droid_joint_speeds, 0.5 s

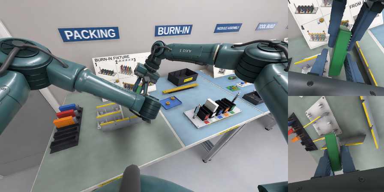R joints 106 22 -107 71 -47 68 40, 538 -17 192, -9 50 -86, -2 -87 -50, 21. L joints 107 1 -117 104 -135 94 -88, 520 0 167, 86 23 -45, -2 -87 -49, 36. Torso joints 404. Base. Camera 115 -8 484, 78 -8 -62, -10 -100 0

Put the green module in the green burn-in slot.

[0.23, 0.42, -0.08, 0.21, -0.08, 0.15, -0.20, 0.94, 0.09, 0.27, 0.21, 0.42, 0.27, 0.11, 0.48, 0.68, 0.002, 0.000, 0.000, 0.000]
